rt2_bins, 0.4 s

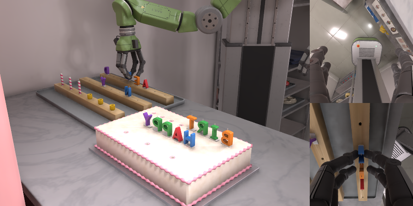R 113 -526 70, 7 5 -100, -69 73 0, 5, tips 18 -10 147, 18 11 147, -18 19 147, -18 -19 147. L 378 87 159, 0 0 -100, 0 -100 0, 126, tips 18 74 147, 18 -74 147, -18 -74 147, -18 74 147. Base. Camera 1308 -376 414, -93 -5 -36, -4 100 -1

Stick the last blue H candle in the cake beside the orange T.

0 132 129 173 128 128 128 255 128 128 128 128 128 128 128 128 128 128 128 128 128 128 128 128 128 128 0 128 128 128 128 128 128 128 128 128 128 128 128 128 128 128
